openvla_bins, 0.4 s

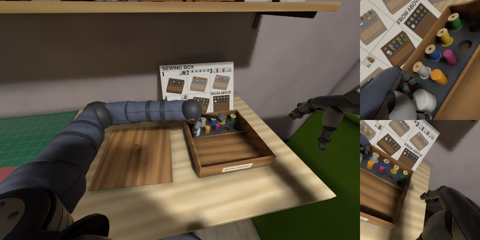R 363 27 370, 0 75 67, 0 -67 75, 96, tips 15 -12 123, 21 106 124, 4 106 125, -13 107 122, -28 104 102. L 79 48 629, 0 74 67, -26 64 -72, 28, tips 15 -17 124, 15 -77 125, 6 -43 74, -10 -40 66, -21 -40 59. Base. Head 20 42. Camera 1303, 0 -74 -67

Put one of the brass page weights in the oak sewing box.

128 128 128 128 128 128 255 128 128 128 128 128 128 128 128 128 128 128 128 128 128 128 129 115 116 128 128 128 74 128 128 128 128 128 128 128 128 128 128 128 128 128 128 128 128 128 128 128 128
